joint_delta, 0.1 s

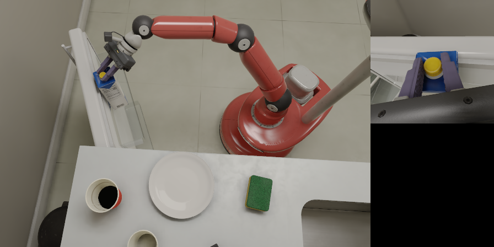R joints 75 36 49 56 10 48 -43, 604 -456 240, 86 -8 -50, -10 -100 -1, 26. Torso joints 190. Camera 704 112 1120, -21 -25 -95, -75 66 -1

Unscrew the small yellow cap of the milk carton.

R476580536365499654406474
